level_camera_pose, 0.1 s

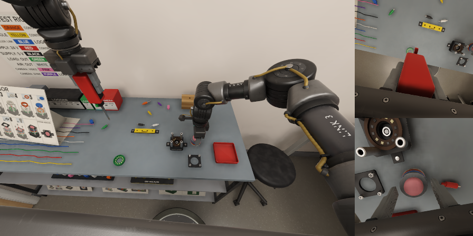R 102 608 384, 0 100 0, 3 0 100, 67. L -279 272 354, 0 100 -1, 100 0 -4, 42. Base. Camera 1518, 0 76 65, 100 0 0
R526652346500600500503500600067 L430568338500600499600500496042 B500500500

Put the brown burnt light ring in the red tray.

R524640345500600500503500600070 L430568338499600499600501496032
